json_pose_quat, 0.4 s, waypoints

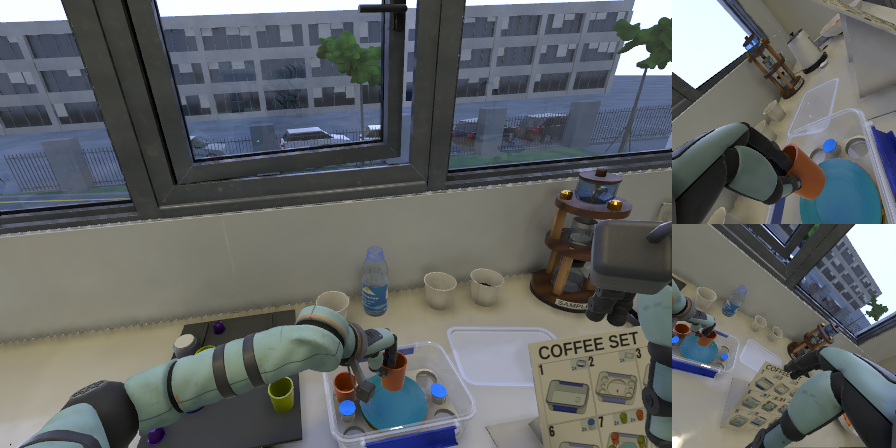R 363 -78 1212, 0 -1 -100, 100 0 0, 81, tips 13 -10 103, 18 89 104, 3 90 105. L 553 128 907, 15 -13 -98, -90 39 -19, 0, tips 13 -32 104, 18 -44 105, 3 -44 105. Base. Camera 153 36 1394, 83 36 -43, 38 -92 -5
{"right": {"position": [0.363, -0.078, 1.212], "rotation": [0.001, 0.707, 0.707, -0.003], "gripper": 0.081, "thumb": [0.013, -0.010, 0.103], "index": [0.018, 0.089, 0.104], "middle": [0.003, 0.090, 0.105]}, "left": {"position": [0.553, 0.128, 0.907], "rotation": [0.030, -0.544, 0.833, -0.096], "gripper": 0.000, "thumb": [0.013, -0.032, 0.104], "index": [0.018, -0.044, 0.105], "middle": [0.003, -0.044, 0.105]}, "base": [0.000, 0.000, 0.000]}

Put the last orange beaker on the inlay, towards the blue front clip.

{"right": {"position": [0.363, -0.079, 1.212]}, "left": {"position": [0.573, 0.032, 0.894], "rotation": [0.044, -0.390, 0.912, -0.121], "thumb": [0.014, -0.043, 0.100], "index": [0.017, -0.036, 0.102], "middle": [0.004, -0.040, 0.103]}}
